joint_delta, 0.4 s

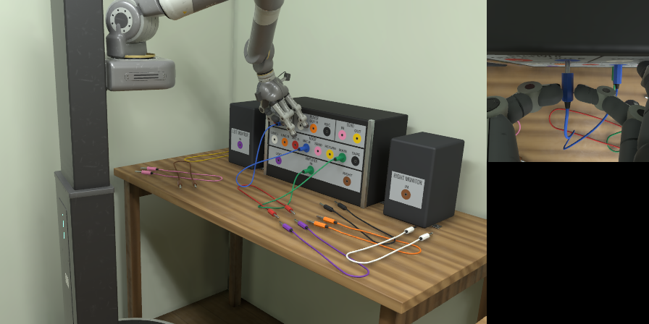R joints 47 66 60 122 82 -50 -2, 610 56 228, 40 7 -91, 18 -98 0, 13, tips 0 -18 157, 30 94 176, 0 18 162, -30 94 176. Torso joints 985. Camera -419 -1528 599, 47 84 -27, 88 -48 3

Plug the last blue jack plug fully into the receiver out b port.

R538499507554415502551500t500500500i500507497m500500500r500507497
